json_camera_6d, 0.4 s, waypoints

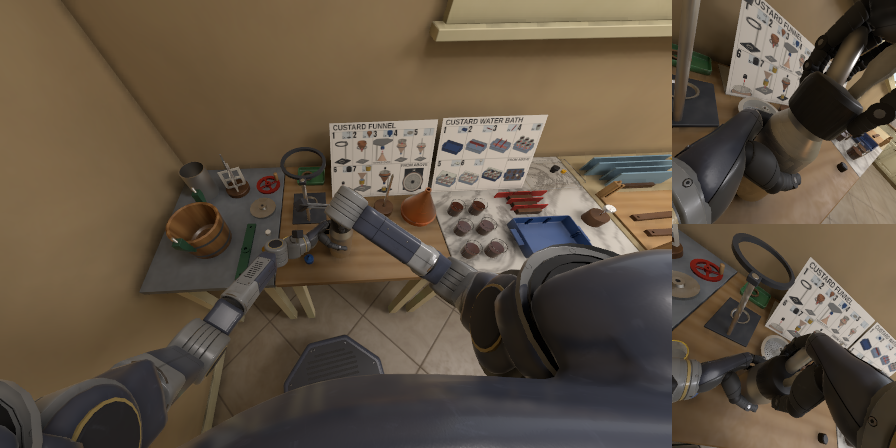R 15 -16 681, 0 55 84, 8 -83 55, 61, tips 8 10 124, 23 85 125, 5 86 125, -12 79 122, -28 81 109. L 32 46 775, 93 29 22, -13 83 -55, 64, tips 14 -7 124, 21 -85 125, 5 -87 125, -12 -90 121, -27 -91 109. Base. Head -13 57. Camera 768, 0 -55 -84
{"right": {"position": [0.015, -0.016, 0.681], "rotation": [-0.997, -0.066, 0.046, 0.080, -0.834, 0.546], "gripper": 0.061, "thumb": [0.008, 0.010, 0.124], "index": [0.023, 0.085, 0.125], "middle": [0.005, 0.086, 0.125], "ring": [-0.012, 0.079, 0.122], "little": [-0.028, 0.081, 0.109]}, "left": {"position": [0.032, 0.046, 0.775], "rotation": [0.343, -0.479, -0.808, -0.126, 0.829, -0.545], "gripper": 0.064, "thumb": [0.014, -0.007, 0.124], "index": [0.021, -0.085, 0.125], "middle": [0.005, -0.087, 0.125], "ring": [-0.012, -0.090, 0.121], "little": [-0.027, -0.091, 0.109]}, "base": [0.000, 0.000, 0.000], "head": [-0.221, 0.991]}

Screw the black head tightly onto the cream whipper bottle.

{"right": {"position": [0.018, -0.016, 0.685], "rotation": [-0.991, -0.111, 0.071, 0.131, -0.829, 0.544], "gripper": 0.063, "thumb": [0.007, 0.008, 0.124], "index": [0.023, 0.087, 0.125], "middle": [0.005, 0.088, 0.125], "ring": [-0.013, 0.081, 0.121], "little": [-0.028, 0.084, 0.109]}, "left": {"position": [0.030, 0.046, 0.775], "rotation": [0.342, -0.491, -0.801, -0.086, 0.832, -0.548], "gripper": 0.067, "thumb": [0.014, -0.004, 0.124], "index": [0.021, -0.087, 0.125], "middle": [0.005, -0.089, 0.125], "ring": [-0.012, -0.092, 0.121], "little": [-0.027, -0.092, 0.108]}, "base": [0.000, 0.000, 0.000], "head": [-0.221, 0.988]}
